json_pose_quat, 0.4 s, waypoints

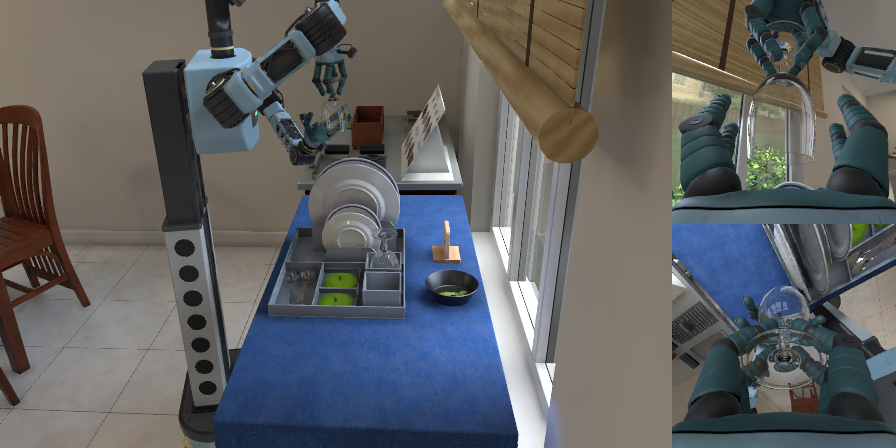R 343 69 1219, 0 0 -100, -66 -75 0, 12, tips 19 -13 130, 19 15 130, -19 14 130, -19 -14 130. L 338 76 1142, 39 -59 71, -83 -55 0, 110, tips 19 63 131, 19 -63 131, -19 -63 131, -19 63 132. Base. Camera 194 -1646 1591, 8 90 -42, 99 -10 -4
{"right": {"position": [0.343, 0.069, 1.219], "rotation": [0.001, -0.936, 0.351, 0.000], "gripper": 0.012, "thumb": [0.019, -0.013, 0.130], "index": [0.019, 0.015, 0.130], "middle": [-0.019, 0.014, 0.130], "ring": [-0.019, -0.014, 0.130]}, "left": {"position": [0.338, 0.076, 1.142], "rotation": [0.438, 0.336, -0.180, 0.814], "gripper": 0.110, "thumb": [0.019, 0.063, 0.131], "index": [0.019, -0.063, 0.131], "middle": [-0.019, -0.063, 0.131], "ring": [-0.019, 0.063, 0.132]}, "base": [0.000, 0.000, 0.000]}

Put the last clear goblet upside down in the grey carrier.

{"right": {"gripper": 0.014, "thumb": [0.019, -0.014, 0.131], "index": [0.019, 0.016, 0.130], "middle": [-0.019, 0.015, 0.130], "ring": [-0.019, -0.016, 0.130]}, "left": {"position": [0.314, 0.114, 1.098], "middle": [-0.019, -0.064, 0.131], "ring": [-0.019, 0.064, 0.131]}}
